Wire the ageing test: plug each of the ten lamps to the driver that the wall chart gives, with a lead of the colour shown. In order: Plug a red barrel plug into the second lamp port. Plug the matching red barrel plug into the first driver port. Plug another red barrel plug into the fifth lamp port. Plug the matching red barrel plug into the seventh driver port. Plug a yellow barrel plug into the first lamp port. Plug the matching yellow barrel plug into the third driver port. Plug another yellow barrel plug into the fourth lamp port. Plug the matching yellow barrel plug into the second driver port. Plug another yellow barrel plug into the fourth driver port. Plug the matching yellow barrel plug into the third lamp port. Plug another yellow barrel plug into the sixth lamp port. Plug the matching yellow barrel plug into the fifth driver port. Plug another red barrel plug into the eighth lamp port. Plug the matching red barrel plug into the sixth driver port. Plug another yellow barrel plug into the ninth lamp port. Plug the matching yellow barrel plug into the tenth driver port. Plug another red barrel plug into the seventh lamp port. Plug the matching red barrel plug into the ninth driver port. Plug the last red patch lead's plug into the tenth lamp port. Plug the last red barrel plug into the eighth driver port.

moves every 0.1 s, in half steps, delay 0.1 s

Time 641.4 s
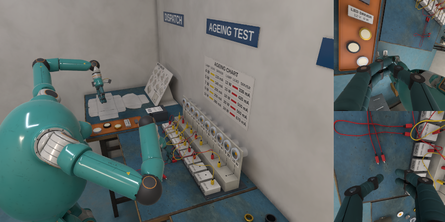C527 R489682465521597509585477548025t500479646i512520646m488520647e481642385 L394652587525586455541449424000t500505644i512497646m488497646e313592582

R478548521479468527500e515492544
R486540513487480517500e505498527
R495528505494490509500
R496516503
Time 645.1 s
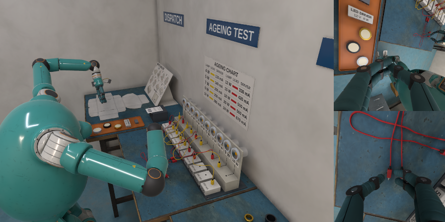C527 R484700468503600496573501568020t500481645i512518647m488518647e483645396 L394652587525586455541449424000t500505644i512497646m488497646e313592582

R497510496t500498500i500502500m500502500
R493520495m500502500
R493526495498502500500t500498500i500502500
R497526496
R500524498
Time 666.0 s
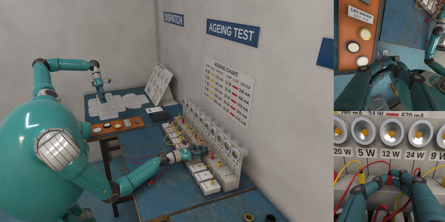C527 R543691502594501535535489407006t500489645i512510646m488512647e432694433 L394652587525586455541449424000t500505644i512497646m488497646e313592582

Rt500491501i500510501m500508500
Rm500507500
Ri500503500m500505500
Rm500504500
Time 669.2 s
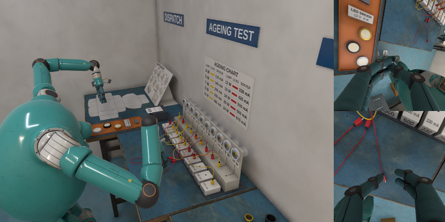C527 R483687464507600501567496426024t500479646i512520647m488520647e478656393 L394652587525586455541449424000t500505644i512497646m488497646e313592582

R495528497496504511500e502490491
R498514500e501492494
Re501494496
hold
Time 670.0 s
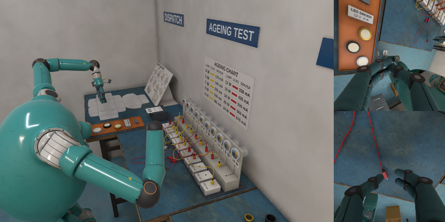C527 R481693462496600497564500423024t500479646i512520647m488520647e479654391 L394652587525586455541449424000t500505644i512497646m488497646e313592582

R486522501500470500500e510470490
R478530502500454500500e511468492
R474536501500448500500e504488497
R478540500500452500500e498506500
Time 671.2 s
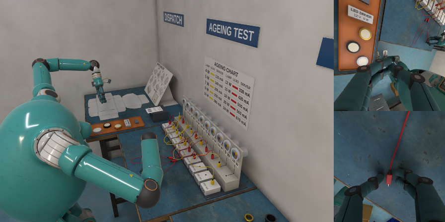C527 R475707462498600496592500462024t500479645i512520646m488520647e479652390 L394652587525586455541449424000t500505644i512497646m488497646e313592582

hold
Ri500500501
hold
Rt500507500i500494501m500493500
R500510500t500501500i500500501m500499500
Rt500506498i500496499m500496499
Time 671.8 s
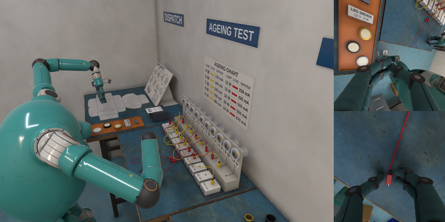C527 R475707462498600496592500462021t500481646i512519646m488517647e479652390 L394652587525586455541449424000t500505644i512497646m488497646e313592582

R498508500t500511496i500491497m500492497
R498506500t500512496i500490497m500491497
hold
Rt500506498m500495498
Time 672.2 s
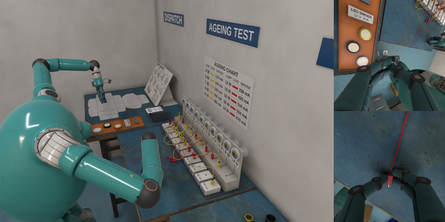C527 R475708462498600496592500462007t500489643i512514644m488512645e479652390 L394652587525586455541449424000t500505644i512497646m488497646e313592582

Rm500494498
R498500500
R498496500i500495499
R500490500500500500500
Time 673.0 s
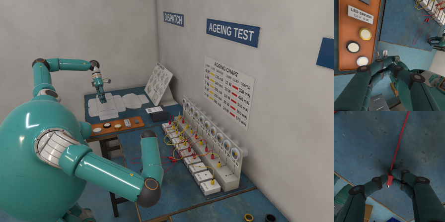C527 R475704462498600496592500462007t500489643i512513645m488512645e479651390 L394652587525586455541449424000t500505644i512497646m488497646e313592582

R510470480500476500500
R518458476500458500500
R527452472500442500500t500507497i500494498m500493498
R534450475503434493500
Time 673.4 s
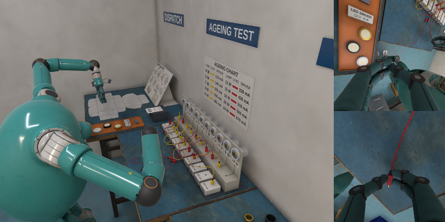C527 R477698458499600496598500479007t500489643i512513645m488512645e480646386 L394652587525586455541449424000t500505644i512497646m488497646e313592582

R541454480507432484500
R546458485511438475500
R553462491517452464500
R560466496524476456500
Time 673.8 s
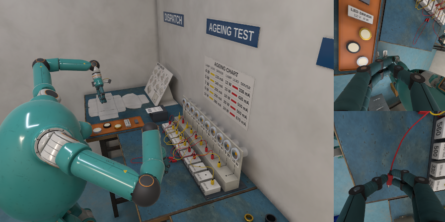C527 R486688454510599503596489527006t500489643i512513645m488512645e480636378 L394652587525586455541449425000t500505644i512497646m488497646e313592582

R565468499532502457500
R568474503543522461500
R566482505551536467500
R565488509556542473500e468518462
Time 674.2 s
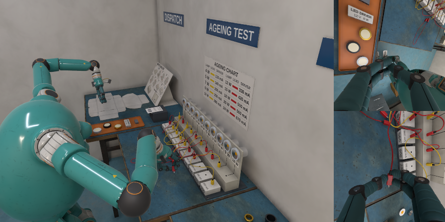C527 R503681455543586528585451518006t500489643i512513645m488512645e474631365 L394652587525586455541449425000t500505644i512497646m488497646e313592582

R568492513561542478500
R568498513566540481500
R566506515568536482500
R566510515572532484500
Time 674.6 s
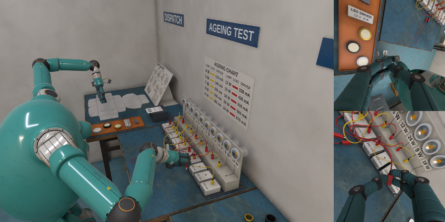C527 R517679458566560544575441468006t500489643i512513645m488512645e467638358 L394652587525586455541449425000t500505644i512497646m488497646e313592582

R566518515575526485500
R566528513573522488500
R560538513569518490500
R549544509560512492500
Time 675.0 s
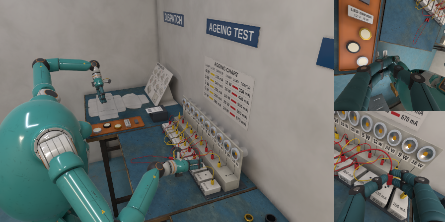C527 R532682462580526555561463430006t500489643i512513645m488512645e454666362 L394652587525586455541449424000t500505644i512497646m488497646e313592582

R536546507546508493500
R524540506529504494500
R511528504516502497500
R504516501
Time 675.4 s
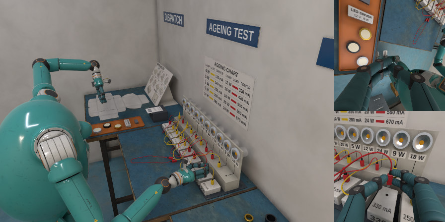C527 R538690464583507556556482419006t500489643i512513645m488512645e439687376 L394652587525586455541449424000t500505644i512497646m488497646e313592582

hold
hold
hold
R500506502
R498512502
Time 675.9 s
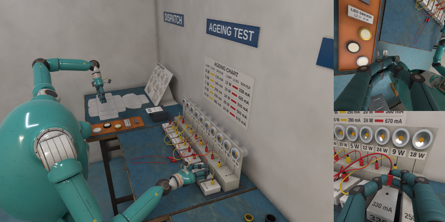C527 R538691464583506556556483419006t500489643i512513645m488512645e437690379 L394652587525586455541449424000t500505644i512497646m488497646e313592582

R500518500498500498500
R500522498495502497500e491510508
R500522500
R498520500
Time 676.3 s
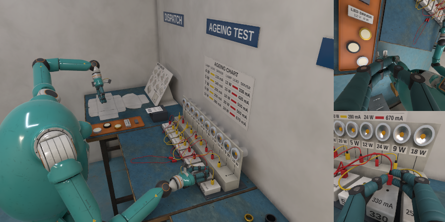C527 R538694464583506555555481419006t500489643i512513645m488512645e435691381 L394652587525586455541449424000t500505644i512497646m488497646e313592582

R500512500
R500510500
hold
hold
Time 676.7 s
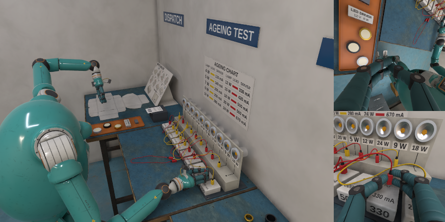C527 R538697464583505555555481419006t500489643i512513645m488512645e434693383 L394652587525586455541449424000t500505644i512497646m488497646e313592582

hold
Rt500509496i500492497m500492497
R498504498
R498508498
R498514498
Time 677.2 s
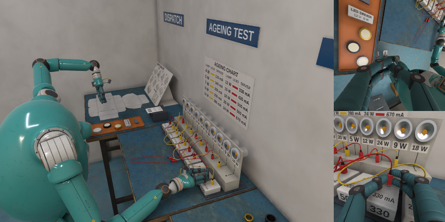C527 R538697464583505555555481419006t500489643i512512645m488512646e434693383 L394652587525586455541449424000t500505644i512497646m488497646e313592582

R498520498
R500524498
R500526498
R500522498
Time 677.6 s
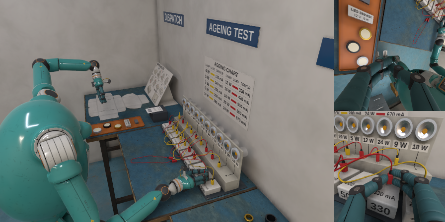C527 R538699464583505555555481419006t500489643i512512645m488512646e432694384 L394652587525586455541449424000t500505644i512497646m488497646e313592582

R500520498
R500518498
R500512498
R500504498
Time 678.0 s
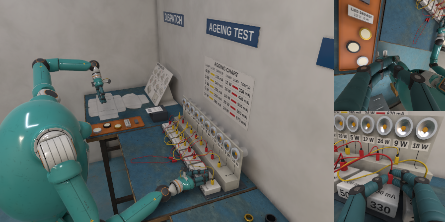C527 R538699464583504555555481419006t500489643i512513645m488512646e432694385 L394652587525586455541449424000t500505644i512497646m488497646e313592582

hold
hold
hold
hold
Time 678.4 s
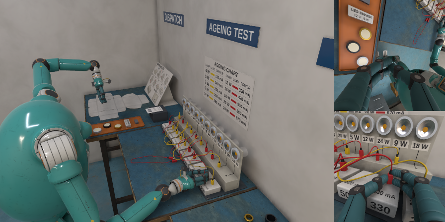C527 R538699464583505555555481419006t500489643i512513645m488512646e432694384 L394652587525586455541449424000t500505644i512497646m488497646e313592582

hold
R498506500
R498512500
R498518500
R500522498
R500524498
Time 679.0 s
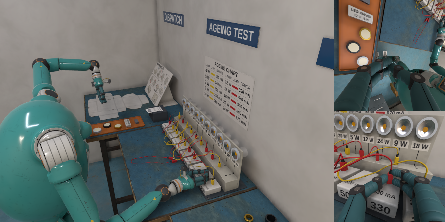C527 R538699464583505555555481419006t500489643i512513645m488512646e432694385 L394652587525586455541449424000t500505644i512497646m488497646e313592582

hold
R500522498
R500512498
R500504498
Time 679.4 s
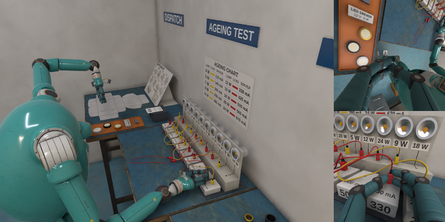C527 R538700464583504556555480419006t500490643i512514645m488512646e431694385 L394652587525586455541449424000t500505644i512497646m488497646e313592582

R500504500
hold
hold
hold
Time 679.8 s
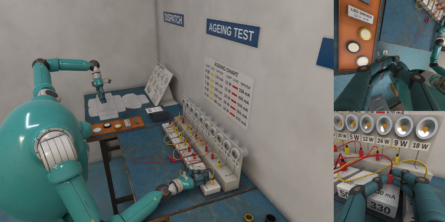C527 R538699464583505555555481419006t500490643i512513645m488512646e432694384 L394652587525586455541449424000t500505644i512497646m488497646e313592582

Rt500507497i500494498m500493497
Rt500502499i500498499m500498499
Rt500499500i500501500m500501500
Rt500498500i500502500m500502500
Rt500497500i500503500m500503500
R500504500500500500500t500496500i500504500m500504500
hold
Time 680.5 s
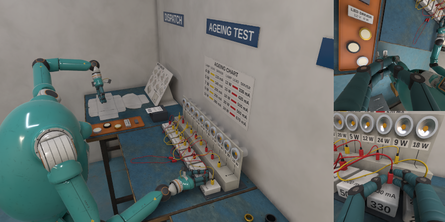C527 R538700464583505555555481419012t500487643i512517646m488515646e432694384 L394652587525586455541449424000t500505644i512497646m488497646e313592582

Rm500503500
R500500498i500499500m500502500
hold
R498500498
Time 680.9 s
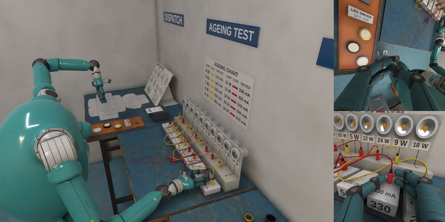C527 R538700464583505555555481419017t500484643i512518646m488518646e432694384 L394652587525586455541449424000t500505644i512497646m488497646e313592582

R491498496m500499500
R488496492m500499500
R486494493t500498501i500501500m500501500
R484488493t500496501i500502500
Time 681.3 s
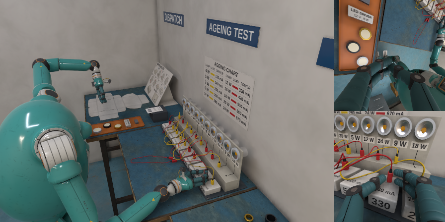C527 R536699463583505555555481419016t500484643i512517646m488518646e431694383 L394652587525586455541449424000t500505644i512497646m488497646e313592582

R475474489494500499500t500496502i500502501
R464458485486498501500i500502501e519462431
R457444490469496500500t500498501m500501501e553428408
R453436499453494501500
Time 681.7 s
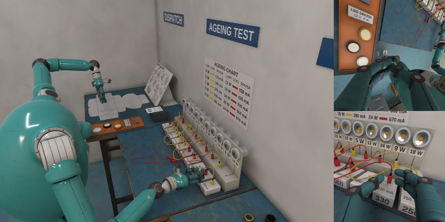C527 R530692460583510555556475421022t500480645i512520646m488519646e431690374 L394652587525586455541449424000t500505644i512497646m488497646e313592582

R454438515437488502500
R457446529427484502500
R463452538425480503500
R464460546425474505500
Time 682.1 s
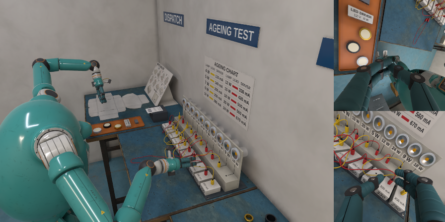C527 R520680464578535552562442446023t500479645i512520647m488520647e453666361 L394652587525586455541449424000t500505644i512497646m488497646e313592582

R465468552425470505500
R467476558428466506500
R468486564431460510500
R469494567435456513500
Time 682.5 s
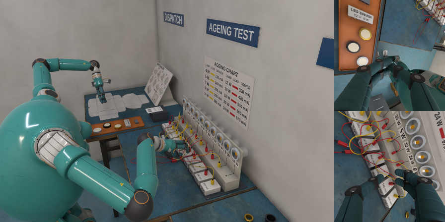C527 R513674475565563542570429498023t500479645i512520647m488520647e474647373 L394652587525586455541449424000t500505644i512497646m488497646e313592582

R471500569438452514500
R471506569442450516500
R472514567446446517500
R474522564449442520500
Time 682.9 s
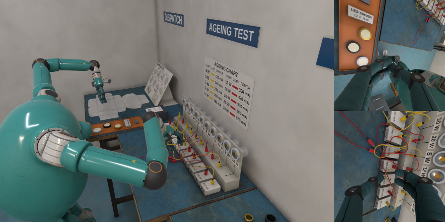C527 R506675489545585528567447553023t500479645i512520647m488520647e485638396 L394652587525586455541449424000t500505644i512497646m488497646e313592582

R476530562454440523500
R479538559458440525500
R482546551464442525500
R484550544470446524500
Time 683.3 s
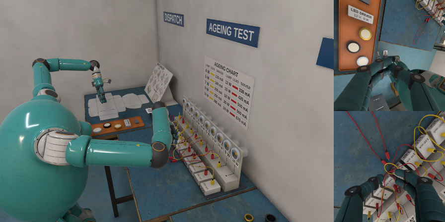C527 R501681500523596513545478586023t500479645i512520647m488520647e487634418 L394652587525586455541449424000t500505644i512497646m488497646e313592582

R490548531477456519500
R494540520487470515500
R498528511493484507500
R499518504498494502500
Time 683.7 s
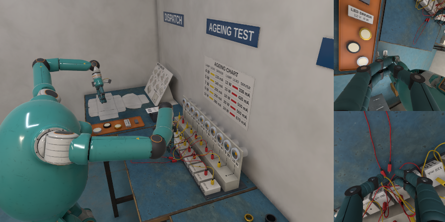C527 R498691507505600500516499599023t500479645i512520647m488520647e484635432 L394652587525586455541449424000t500505644i512497646m488497646e313592582

hold
hold
R502500500
hold
R500502500
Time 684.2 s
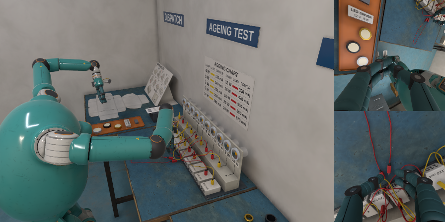C527 R498694507504600499514500599023t500479645i512520647m488520647e484636434 L394652587525586455541449424000t500505644i512497646m488497646e313592582

R500512502
R500526502498498500500
R501540504
R501548506498498500500
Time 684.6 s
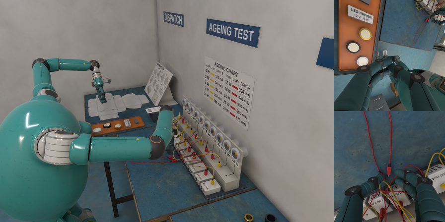C527 R498697507504600499513501599023t500479645i512520647m488520647e483637434 L394652587525586455541449424000t500505644i512497646m488497646e313592582

R501544504
R502534502
R500526500
R500520498
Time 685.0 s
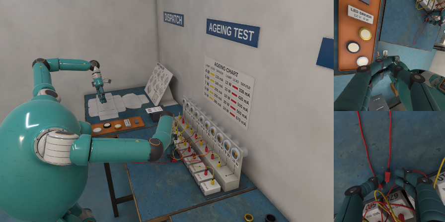C527 R498706508504600498512502599023t500479645i512520647m488520647e481642436 L394652587525586455541449424000t500505644i512497646m488497646e313592582

R500514500
R500510500
hold
hold
Ri500502501
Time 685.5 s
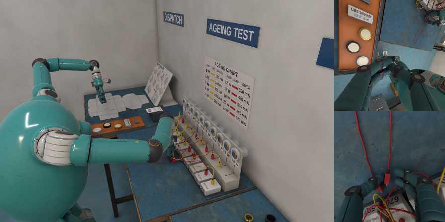C527 R498707508504600498512501599023t500479645i512519646m488520647e481643436 L394652587525586455541449424000t500505644i512497646m488497646e313592582

hold
Rt500504500i500498501m500495500
R500506500t500510500i500491501
R498504498t500505500i500496501m500494500
R497506495t500505500i500495500m500494500
R496508489t500501500i500499500m500499500
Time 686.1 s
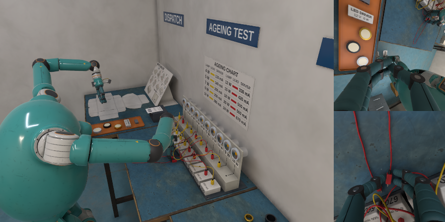C527 R498707509504600499512501599013t500486645i512515647m488515647e481643436 L394652587525586455541449425000t500505644i512497646m488497646e313592582

R498508490t500505498i500495498m500497498
Rt500509496i500492497m500494497
Rt500512495i500490496m500491496
Rt500510496i500492498
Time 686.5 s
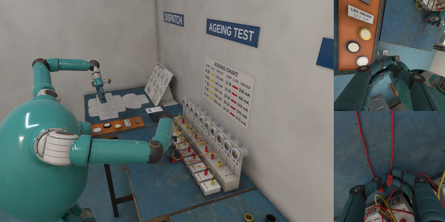C527 R498708507504600499512501599007t500488644i512513645m488512646e481643435 L394652587525586455541449424000t500505644i512497646m488497646e313592582

R500500498i500492498m500492497
R498496498
R492488502
R485482505
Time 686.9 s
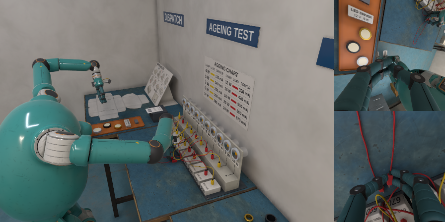C527 R498707507504600498512501599006t500489644i512512646m488512646e481643435 L394652587525586455541449424000t500505644i512497646m488497646e313592582

R477482507
R475484507e503488504
R483480505
R492476502
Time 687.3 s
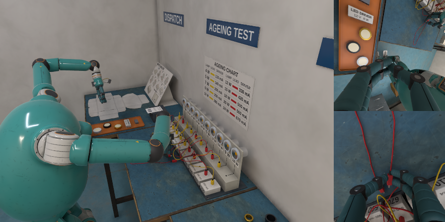C527 R493704508504600498512501599006t500489644i512512646m488512646e482641435 L394652587525586455541449424000t500505644i512497646m488497646e313592582

R498484500
hold
hold
R500500500
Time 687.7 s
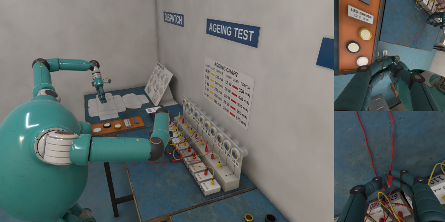C527 R492700509504600498512501599006t500489644i512512646m488512646e482640435 L394652587525586455541449424000t500505644i512497646m488497646e313592582

R500498500
R500492498
R499484496504500497500
R494466489509500496500
R489448478513500495500
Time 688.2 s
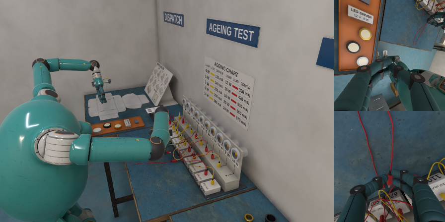C527 R492698508505600499512500599006t500489644i512512646m488512646e483639434 L394652587525586455541449424000t500505644i512497646m488497646e313592582

R482430461517498495500
R473422448523498491500
R469418439525498491500
R469418435525498493500
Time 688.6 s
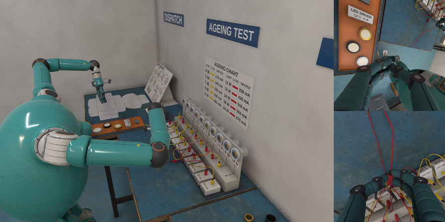C527 R489684501510599513511486598006t500489644i512512646m488512646e487635420 L394652587525586455541449425000t500505644i512497646m488497646e313592582

R471418434527498493500
R473414436527498493500
R478410441525498491500e490454406
R481406447525498491500
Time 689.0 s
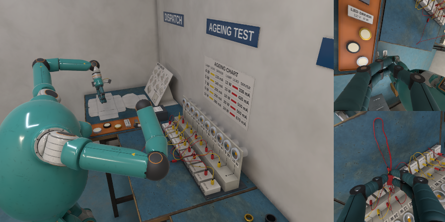C527 R482663486517592535508464593006t500489644i512512646m488512646e487629398 L394652587525586455541449425000t500505644i512497646m488497646e313592582

R487402456527498493500
R491400463527498493500
R494398469525498493500
R497396474525498491500
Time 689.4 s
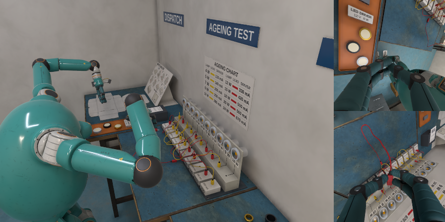C527 R480641478522582553504445584006t500489644i512512646m488512646e483619380 L394652587525586455541449425000t500505644i512497646m488497646e313592582

R500394480527498491500
R501394484527498493500
R501394485527498493500
R500394488527498491500
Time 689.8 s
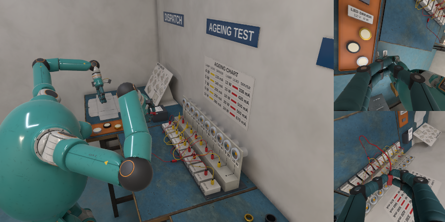C527 R480618474526569568499430571006t500489644i512512646m488512646e476610368 L394652587525586455541449425000t500505644i512497646m488497646e313592582

R500392492527500491500
R501394494527498491500
R503400495525498493500
R502406498521498494500
